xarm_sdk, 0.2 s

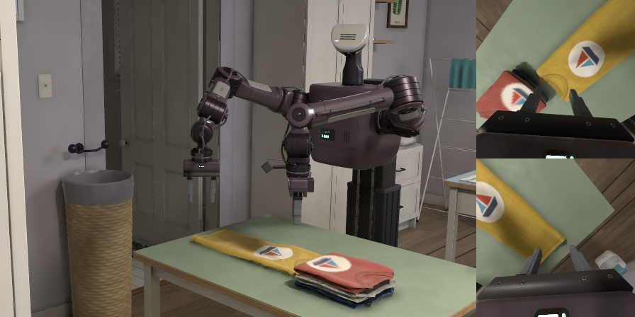R 587 -177 951, 0 0 -100, 74 -68 0, 56. L 539 164 951, 0 0 -100, -74 -68 0, 56. Base. Camera 1924 1282 1455, -70 -69 -19, -70 71 1
right.set_servo_cartesian([586.9, -177.2, 951.2, 179.9, 0.1, 47.4])
right.set_gripper_position(432)
left.set_servo_cartesian([538.6, 163.5, 951.1, 179.8, 0.0, -47.5])
left.set_gripper_position(429)
base.move(0.0, 0.0, 0.0)

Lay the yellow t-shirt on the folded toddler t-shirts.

right.set_servo_cartesian([584.5, -167.9, 960.1, 180.0, 0.1, 39.4])
left.set_servo_cartesian([526.0, 156.6, 960.1, 179.8, 0.1, -39.4])
base.move(-0.1, 0.1, 0.0)
